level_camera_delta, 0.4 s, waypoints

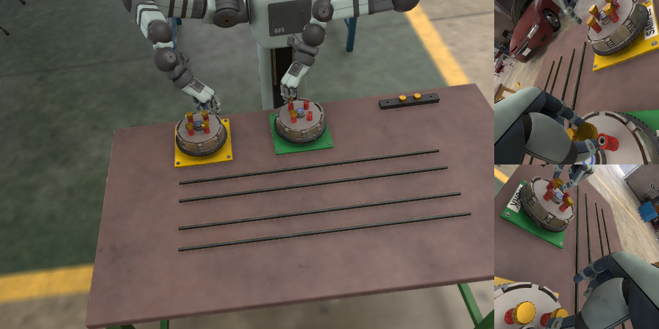R -201 894 949, 0 100 1, 91 0 -41, 35, tips 12 6 105, 12 72 106, 5 36 62, -9 34 55. L 55 911 1003, -1 100 -1, 66 2 75, 10, tips 13 -22 104, 13 -53 105, 6 -38 53, -8 -36 47. Base. Camera 1052, -7 78 63, 100 9 0

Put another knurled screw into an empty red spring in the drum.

R501500500500500500501t500500500i500500500m500500499r500500499 L502499501500500500490t501483495i503515494m500500500r500501501 B500500500
